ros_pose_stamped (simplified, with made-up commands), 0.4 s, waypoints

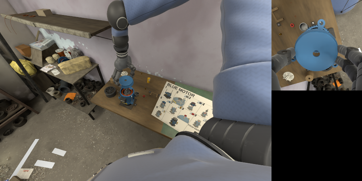R 601 -123 277, 1 -1 -100, -35 93 -1, 94, tips 0 -61 177, 15 56 178, -15 55 178. Base. Head -20 49. Camera 128 -30 712, 62 -22 -76, -34 -94 0
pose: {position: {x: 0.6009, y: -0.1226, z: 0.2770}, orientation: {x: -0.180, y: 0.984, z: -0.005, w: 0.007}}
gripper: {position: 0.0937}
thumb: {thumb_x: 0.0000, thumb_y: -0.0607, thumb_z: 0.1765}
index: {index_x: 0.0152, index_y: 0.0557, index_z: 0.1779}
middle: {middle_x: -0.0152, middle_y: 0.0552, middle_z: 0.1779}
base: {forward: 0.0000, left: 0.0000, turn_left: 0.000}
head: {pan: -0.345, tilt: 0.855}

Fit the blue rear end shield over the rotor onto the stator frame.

pose: {position: {x: 0.5984, y: -0.1215, z: 0.2573}, orientation: {x: -0.180, y: 0.984, z: -0.002, w: 0.003}}
gripper: {position: 0.0791}
thumb: {thumb_x: 0.0000, thumb_y: -0.0331, thumb_z: 0.1737}
index: {index_x: 0.0152, index_y: 0.0336, index_z: 0.1759}
middle: {middle_x: -0.0152, middle_y: 0.0324, middle_z: 0.1759}
head: {pan: -0.343, tilt: 0.853}
